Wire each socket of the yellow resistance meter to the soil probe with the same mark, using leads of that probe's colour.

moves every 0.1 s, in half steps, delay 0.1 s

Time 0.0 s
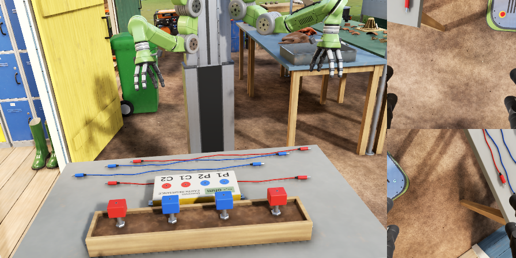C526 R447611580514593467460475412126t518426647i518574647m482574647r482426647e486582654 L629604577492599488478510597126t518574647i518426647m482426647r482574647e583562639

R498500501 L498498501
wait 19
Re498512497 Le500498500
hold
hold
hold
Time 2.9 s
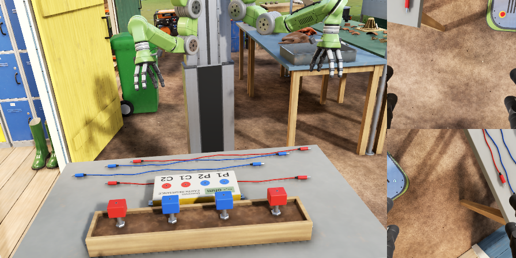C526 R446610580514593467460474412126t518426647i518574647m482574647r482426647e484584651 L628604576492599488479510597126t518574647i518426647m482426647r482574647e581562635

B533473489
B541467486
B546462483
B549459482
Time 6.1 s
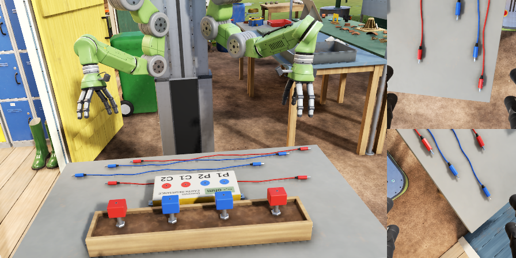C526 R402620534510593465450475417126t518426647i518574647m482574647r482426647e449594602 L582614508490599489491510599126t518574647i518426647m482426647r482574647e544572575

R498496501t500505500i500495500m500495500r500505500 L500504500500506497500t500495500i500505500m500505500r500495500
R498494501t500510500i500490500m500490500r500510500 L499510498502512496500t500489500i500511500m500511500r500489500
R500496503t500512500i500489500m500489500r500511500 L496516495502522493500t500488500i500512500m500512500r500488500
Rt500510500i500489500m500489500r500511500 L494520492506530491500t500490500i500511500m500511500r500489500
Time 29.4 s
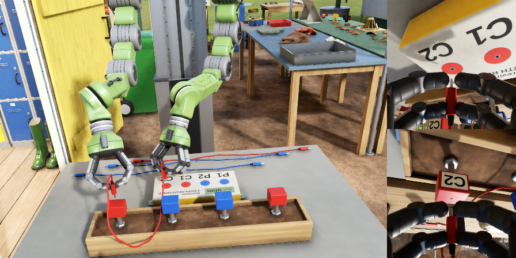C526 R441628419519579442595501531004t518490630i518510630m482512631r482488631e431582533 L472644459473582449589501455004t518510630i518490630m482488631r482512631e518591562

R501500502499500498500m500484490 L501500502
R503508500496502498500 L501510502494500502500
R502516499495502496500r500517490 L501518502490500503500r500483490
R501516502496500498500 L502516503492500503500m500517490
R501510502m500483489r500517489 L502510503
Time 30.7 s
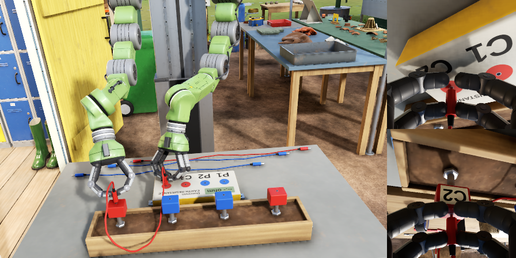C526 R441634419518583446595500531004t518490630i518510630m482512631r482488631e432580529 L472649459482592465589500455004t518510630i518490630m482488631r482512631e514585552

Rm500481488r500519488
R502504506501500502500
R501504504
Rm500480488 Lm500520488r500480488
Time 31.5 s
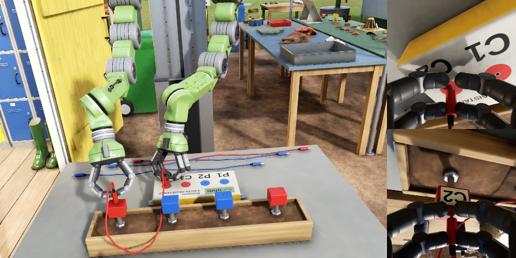C526 R441634419517583448595500531008t518487630i518512630m482512630r482488630e432580529 L472649460483593467589500455009t518513630i518488630m482488630r482512630e513585551

Rm500495492r500504492 L501506502m500505492r500496492
Rm500497495r500503495 Lm500503495r500497495
R501502504m500498498r500502498 L500500503m500502497r500498497
Rm500499500r500501500 L500500503m500501499r500500499
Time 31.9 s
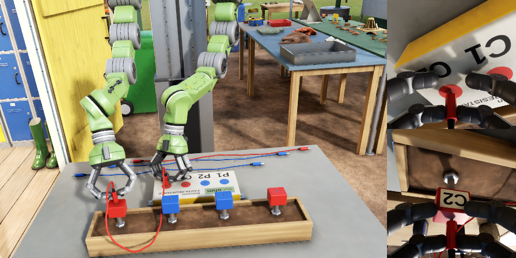C526 R442635419517584448595500532026t518479630i518521630m482513625r482487625e432580529 L472651459484593468589500455026t518521630i518479630m482487625r482513625e513584550

Rm500501501r500499501 Lm500499501r500501501
Rm500503502r500497502 Lm500497503r500503503
Rm500505503r500496503 Lm500496504r500504503
Rm500506504r500494504 Lm500494504r500505504
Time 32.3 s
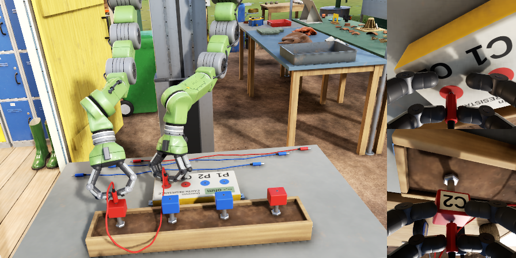C526 R441636419517584448595500532026t518479630i518521630m482515626r482485626e432580529 L472651460484593468589500455026t518521630i518479630m482485627r482515627e513584550

Rm500506504r500494504 Lm500494503r500505503
R501490502 L501492502495500504500m500495502r500504503
R501472504 L501476502480500510500m500497502r500503502
R502462506 L502468503475500514500m500499501
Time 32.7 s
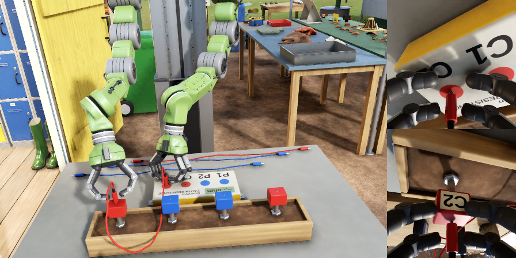C526 R441635419517584448595500531026t518479630i518521630m482520630r482480630e432580529 L472650459482592465589500455026t518521630i518479630m482479630r482520630e514586554

R502474506 L504478505484500509500
R502490503
hold
hold
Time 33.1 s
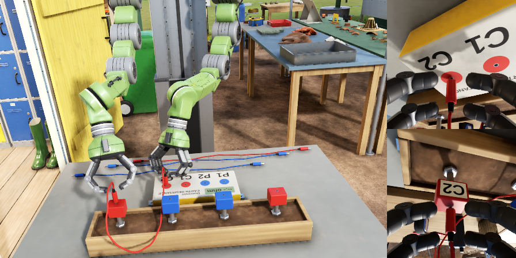C526 R442630419517584448595500531026t518479630i518521630m482521630r482479630e432579529 L472646459478587457589500455026t518521630i518479630m482479630r482521631e516588558

hold
hold
hold
L501496504
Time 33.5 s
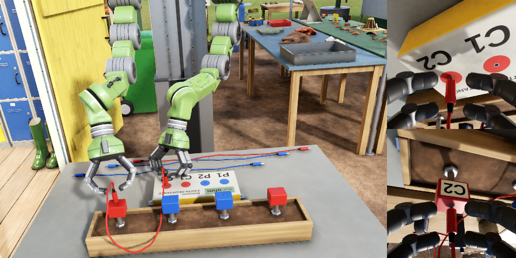C526 R441631419517584448595500531026t518479630i518521630m482521630r482479630e432579529 L472646459478587457589501455026t518521630i518479630m482479630r482521631e516588558

hold
hold
hold
R501494502t500506500i500496500m500496500r500504500 L500498500492500503500t500495500i500504500m500504500r500495500
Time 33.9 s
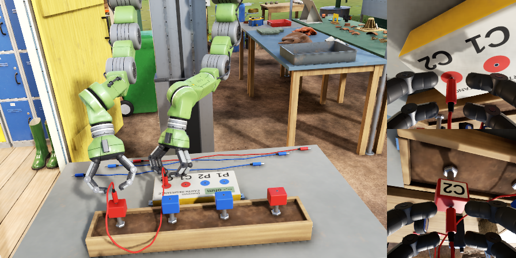C526 R442630419517584448595500531026t518479630i518521630m482521630r482479630e432579529 L472646459478587457589501455026t518521630i518479630m482479630r482521631e516588558

R501492502t500507500i500495500m500495500r500505500 L500496500486500505500i500505500m500505500
R501492502 Lt500495500m500505500r500495500
Rt500503500i500495500m500495500r500505500 Lt500497500i500505500m500505500r500495500
Rt500502500i500495500m500495500r500505500 Li500505500m500505500r500495500
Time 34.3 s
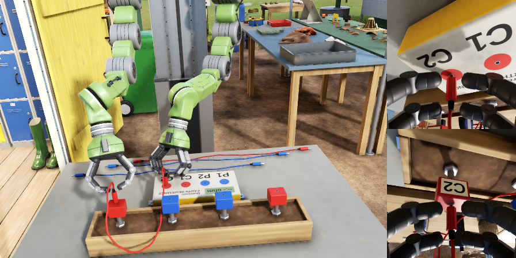C526 R442630419517584448595500532015t518485630i518517630m482516630r482483630e432579529 L472646459476584452589500455017t518516630i518483630m482483630r482516631e517590560

Rt500502500i500495500 Lt500498500i500505500m500505500r500495500
Rt500503500i500495500m500495500r500505500 Lt500497500i500505500m500505500r500495500
Rt500503500i500495500m500495500r500505500 Lt500496500i500505500m500505500r500495500
Rt500504500i500495500m500495500r500505500 Lt500496500i500505500m500505500r500495500
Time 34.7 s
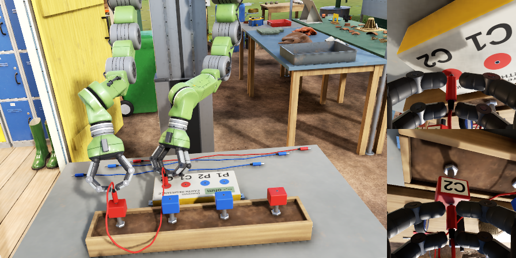C526 R441630419517584448595500531006t518488631i518510631m482510630r482489630e432579529 L472646459476584452589500455007t518513630i518489630m482489631r482510631e517590560

Rt500504500i500495500m500495500r500505500 Lt500496500i500505500m500505500r500497500
Rt500504500i500495500m500500499r500499500 Lt500496500i500505500m500500499r500500499
Rt500504500i500495500m500501499r500500499 Lt500496500i500505500m500500499
Rt500504500i500495500 Lt500496500i500505500
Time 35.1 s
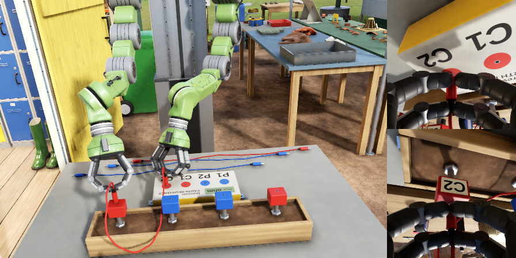C526 R441630419517584448595500531000t518492631i518506631m482509631r482490631e432579529 L472646459476584452589500455000t518509630i518494631m482490631r482510632e517590560

Rt500505500i500494500 Lt500496500i500505500
Rt500505499 Lt500495500i500505499
Rt500506498i500495498 Lt500494499
Rt500504496i500493495m500497498r500503498
Rt500511491i500482486m500485491r500515491 Lt500498497i500504497m500501499r500498499
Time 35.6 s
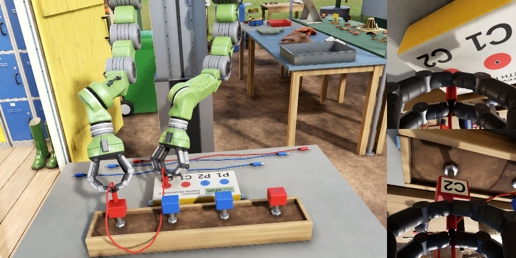C526 R441630419517584448595500531000t518494633i518505633m482510630r482490630e432579529 L472646459476584452589500455000t518506633i518494633m482490631r482510631e517590560

Rt500519484i500471474m500475481r500525481 Lt500492493i500514490m500510494r500489494
Rt500524478i500466464m500469472r500531472 Lt500484487i500525480m500522485r500478485
Ri500466465 Lt500477480i500533468m500530474r500470474
Lt500476479i500534465m500532471r500468470
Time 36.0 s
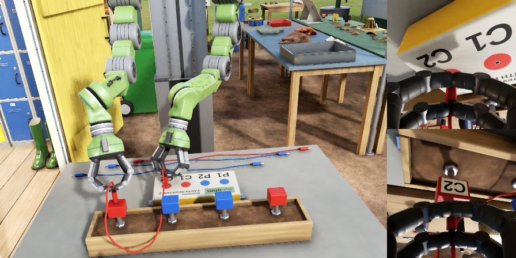C526 R441630419517584448595500531000t518495631i518504631m482509630r482491630e432579529 L472646459476584452589500455000t518505631i518496632m482491630r482509630e517590560

R501496504i500466466
Li500534466
Rr500532471
hold
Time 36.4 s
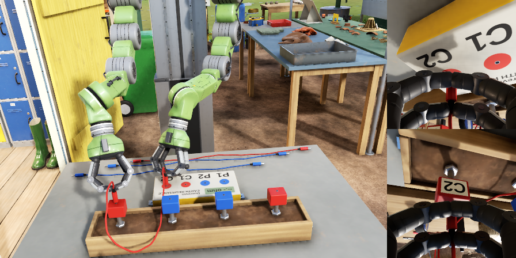C526 R441630419517584448595500531000t518495631i518504631m482510630r482491630e432579529 L472646459476584452589500455000t518504631i518496631m482491630r482509630e517590560

hold
R501500504m500468471 L502502503
R501506504 L502506503
R501514504 L504514505
R501524504 L504522505
R501532504 L502530503
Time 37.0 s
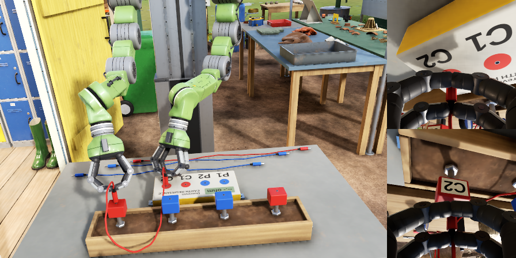C526 R441630419517583447595500531000t518495631i518504631m482510630r482491630e432579529 L472646459475583451589500455000t518504631i518496631m482491630r482509630e517590560

R501540504 L502536503
R499548506 L504542505
R500548507 L505542506
R502544509m500468473r500532473 L506538508r500467472
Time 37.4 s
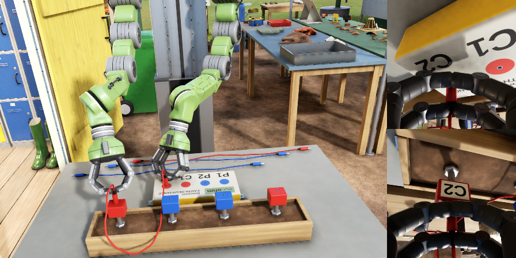C526 R441632419517582446595501531000t518495631i518504631m482510629r482491629e432579529 L472648458475583450589500455000t518504631i518496631m482490630r482510630e517590560

hold
hold
R501522504t500522480i500467467r500531474 L505520506t500478480m500532472r500468472
R501504502t500513486i500477477m500476482r500524482 L502506506t500486486i500525477m500524481r500476481
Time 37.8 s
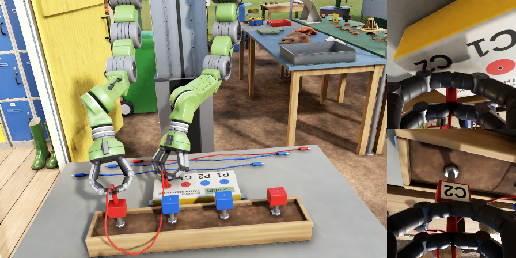C526 R441632419517582445595501531000t518495631i518504631m482510629r482491629e432580529 L472648458475582449589500455000t518504631i518496631m482490630r482510630e517590560

R501502502t500496496i500499493m500495495r500505495 L502504503t500502496i500503493m500505494r500494494
R501502502t500484500i500516499m500510501r500490501 Lt500515500i500485499m500490500r500510500
Rt500484502i500519501m500512501r500487501 Lt500515501i500483500m500487501r500513501
R500498507m500514502r500485502 L503498508500500500500m500486502r500515502
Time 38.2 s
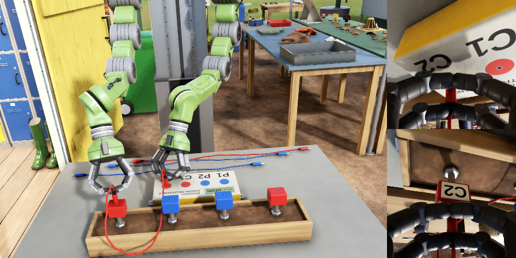C526 R441632419517584448595500532015t518483630i518514629m482514629r482486629e432579529 L472649458476584452589500455012t518516630i518487629m482486629r482515629e517590560

R497484520i500508502m500510502r500492502 L510484520m500491502r500509502
R492466536m500503501r500498501 L520466533m500498501r500502501
R489452558502498503500m500499500r500501500 L537450549502502499500
R487444572505494506500t500501500m500498500 L555442559505504494500
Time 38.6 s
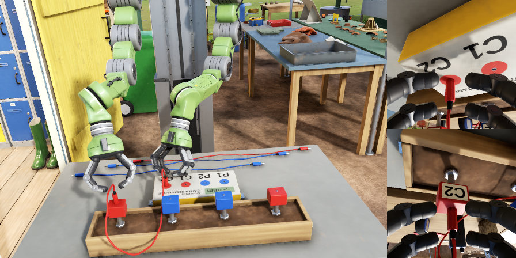C526 R440628424517584448595500532028t518478631i518522631m482523631r482478631e431583535 L475644463476584452589500455025t518521631i518480630m482477631r482523631e521592567

R485446576511488514500i500499500 L567442562511510484500m500501500
R486454574515482524500 L572448558515514476500
R486462571519478528500 L577452555518516471500
R489466571522478529500 L583456553520518470500
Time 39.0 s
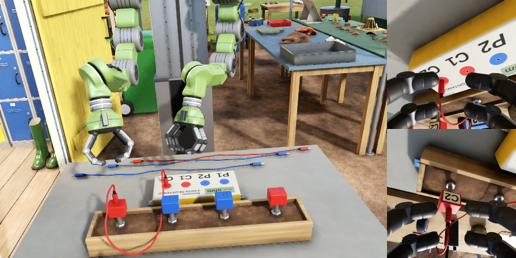C526 R437617440511589456591510541026t518479631i518521631m482521631r482479630e432584542 L489632476483590460585493448026t518521631i518479630m482478631r482522631e525589574

R490470573521480527500 L587460552519518473500
R492472576521480527500 L588464554519516473500
R494476578521480527500 L591466554519516473500
R495480576519480526500 L595468553518516471500
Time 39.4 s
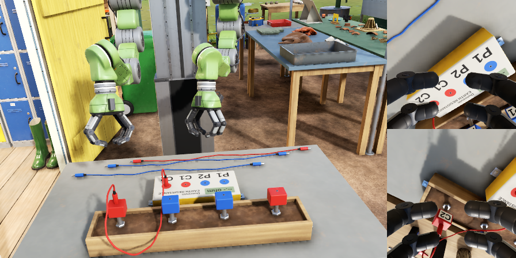C526 R434611455498595469580520556026t518479631i518521631m482521631r482479630e434584546 L507624488497596473576485436026t518521631i518479630m482478631r482522631e527586577

R497486575519480526500 L597474549518516471500
R498490574521478527500 L598478544519516473500
R497496575521478527500 L601482537519516473500
R498500574521478527500 L601486531520516470500
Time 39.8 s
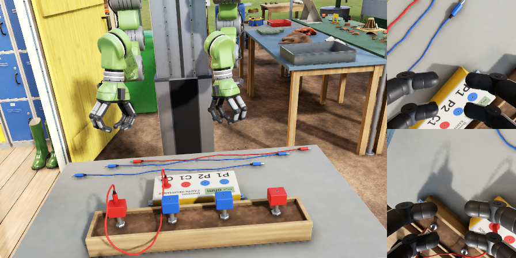C526 R432609474481596481564527572026t518479631i518521631m482521631r482479630e436583554 L531619499515598487562480424026t518521631i518479630m482478631r482522631e530583579

R500506576522480529500 L599492521520518470500
R501510574522480529500 L596496510520518470500
R503516573522478529500e505482556 L594502502518516471500e505522474
R502522569521478527500e502478559 L590506497517516470500e507528472
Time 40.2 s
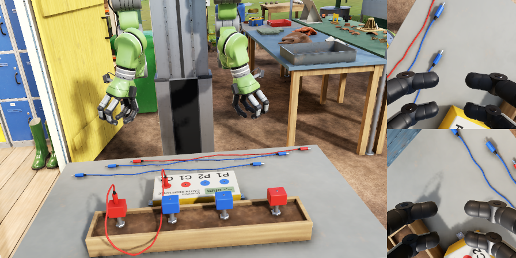C526 R432610487466593490549527583026t518479631i518521631m482521631r482479630e438582564 L549618502532595496550480416026t518521631i518479630m482478631r482522631e531584576

R502528566521478527500e498486554 L588512496517518470500
R503534563521480527500e498492547 L584518499520518470500
R503538560519480528500e497496542 L580524500518518471500e503520488
R503542558519480528500e495496536 L578530504517518470500e506522501
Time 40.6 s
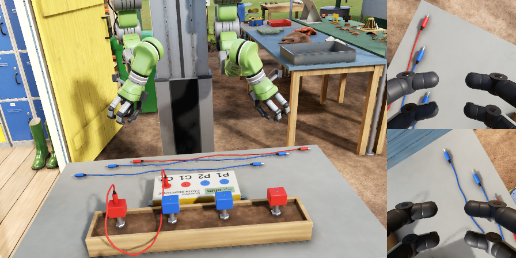C526 R432616501448586496530523593026t518479631i518521631m482521631r482479630e437580575 L568620501550586503535483408026t518521631i518479630m482478631r482522631e532590573

R504550552521480527500e495496529 L573538510517518470500e503528510
R505556546521478527500e497500522 L569544515517518470500e503520510
R504562542518478527500e500500510 L562552516517518470500e501526522
R505568536518480527500e502522509 L556560521518518471500e499518516
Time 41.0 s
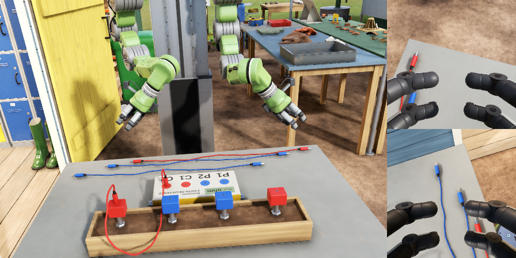C526 R433627511432573497511513599026t518479631i518521631m482521631r482479630e437580580 L584628503567574507520490403026t518521631i518479630m482479631r482522631e533595576

R505570529518480524500 L549564538517518472500
R503568520516482521500 L543566557513518475500
R502570519511488514500 L538568574510512483500
R502568516505494506500 L533566580506506491500
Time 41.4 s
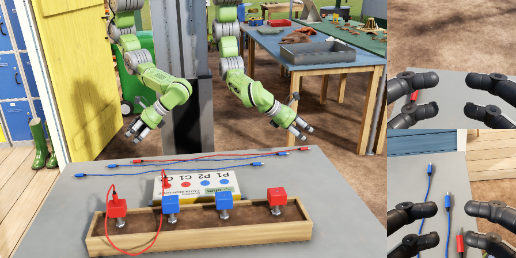C526 R433641517421561496496502600026t518479631i518521631m482521631r482479630e438586580 L595642512580560506508499400026t518521631i518479630m482479631r482522631e532598587

R500562510 L524560572
R499552506 L517552555
R500538503 L509538538
R500526503 L504526525
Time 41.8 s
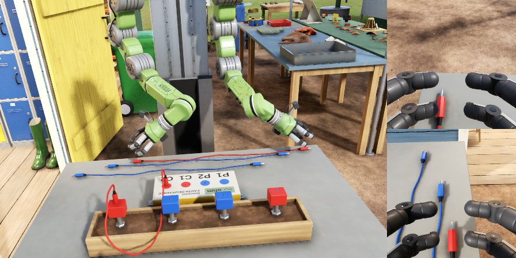C526 R433654519420559495494500600026t518479631i518521631m482521631r482479630e440590578 L600654526581558505506501400026t518521631i518479630m482479631r482522631e530600596

L501512512
hold
hold
R498500501
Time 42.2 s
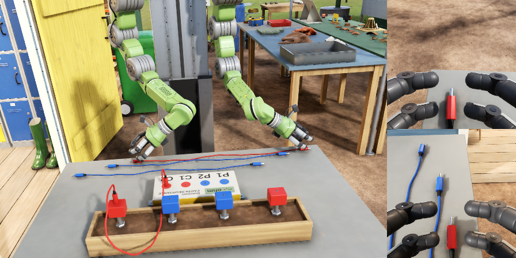C526 R433656519420560495494500600026t518479631i518521631m482521631r482479630e440590578 L600657528582558505506501400026t518521631i518479630m482479631r482522631e530600596

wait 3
R498500501
R498502501 L498498501
hold
hold
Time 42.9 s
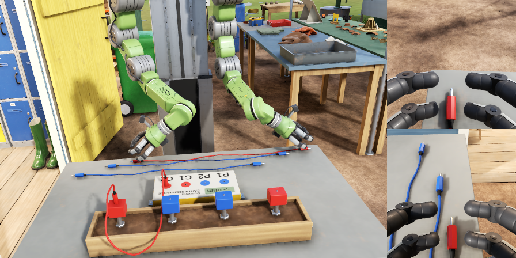C526 R433657518420560495494500600026t518479631i518521631m482521631r482479630e440590578 L600656528582558505506501400026t518521631i518479630m482479631r482522631e530600596

hold
R498520501t500504500i500495500m500495500r500505500 L498522501t500495500i500505500m500505500r500495500
R501540502 L498542501
R501538502t500504500i500495500m500495500r500505500 L500538500m500505500r500495500
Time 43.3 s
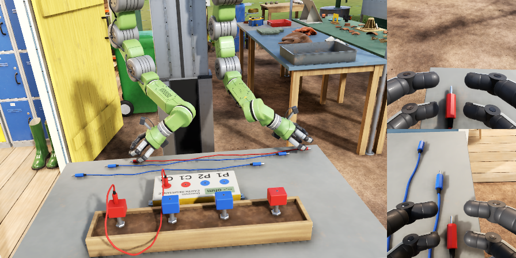C526 R433661518420560495494500600020t518482631i518518631m482518631r482482631e441591577 L600661528582558506506501400019t518518631i518482630m482481631r482519631e530600595

R500522500t500503500i500495500m500495500r500505500 L500522500t500497500i500505500m500505500r500495500
R500510500t500503500i500495500m500495500r500505500 L500510503i500505500m500505500r500495500
R500504503t500503500i500495500m500495500r500505500 Lt500498500m500505500r500495500
R499504506500500500500t500504500i500495500m500495500r500505500 Lt500497500i500505500m500505500r500495500
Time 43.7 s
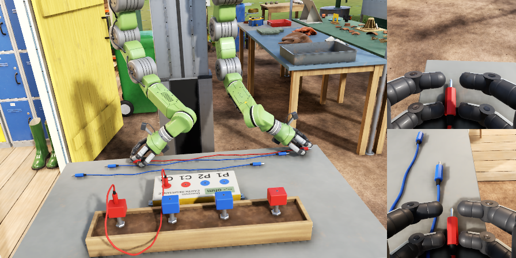C526 R433663518420560495494501600010t518486631i518512631m482513631r482486631e441592576 L600663528582558505506500400011t518514631i518488630m482487631r482514631e531601594

Rt500504500i500495500m500495500r500505500 Lt500496500i500505500m500505500r500495500
Rt500504500i500495500m500501500r500501500 Lt500496500i500505500m500500499r500500499
Rt500504500i500494500m500501500 Lt500496500i500505500m500500499r500500499
Rt500504500i500494500 Lt500496500i500505500
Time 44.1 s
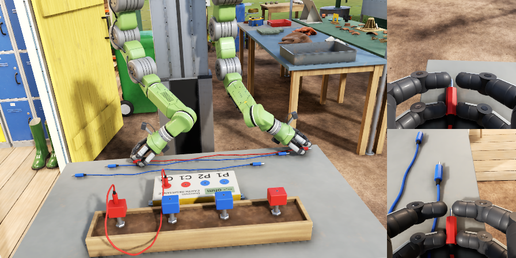C526 R434663518420560495494501600001t518490631i518507631m482513631r482486631e441592576 L600664528582558505506500400002t518510631i518493630m482487631r482513630e531601594

Rt500504500i500494500 Lt500496500i500503500
Rt500505499i500495499 Lt500496500
Rt500505499 Lt500500499
Rt500506499 Lt500499498i500504498m500503499r500497499
R500502503
